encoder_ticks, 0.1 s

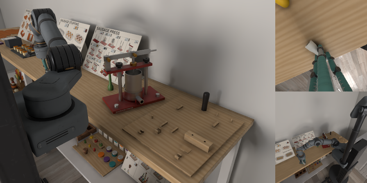R joints -39 -38 62 54 -24 73 44, 312 586 19, 6 2 -100, 25 -97 0, 35. Torso joints 764. Base. Camera -152 -612 546, 62 62 -47, 71 -71 0
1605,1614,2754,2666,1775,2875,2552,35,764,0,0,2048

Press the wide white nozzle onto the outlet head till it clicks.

1605,1614,2753,2667,1775,2875,2552,0,765,0,0,2048
